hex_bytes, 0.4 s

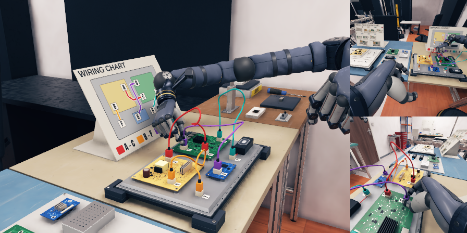R 20 355 872, 47 81 -34, -46 -10 -88, 0, tips 18 36 124, 16 57 125, 7 45 62, -10 43 56, -22 42 51. L 245 152 457, 4 81 58, 100 1 -9, 37, tips 15 -11 124, 15 -83 126, 7 -44 74, -10 -41 66, -22 -40 59. Camera 425, 0 31 95, 100 0 0

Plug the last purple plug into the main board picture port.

83780B7B67F78077F3FFF8008008008008008008008008008008008008008008008008008008008008009D2800800800800800800800800800800800800800800800
